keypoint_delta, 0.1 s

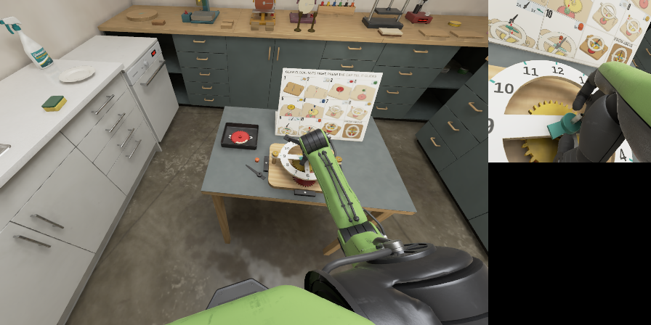R 252 601 488, -3 100 3, 61 -1 79, 23, tips 16 21 106, 17 73 108, 7 44 72, -10 41 65. Base. Camera 669, 0 79 61, 100 0 0

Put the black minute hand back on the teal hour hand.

R500487500504500506497500495t501504500i500496500m500500502r500500501
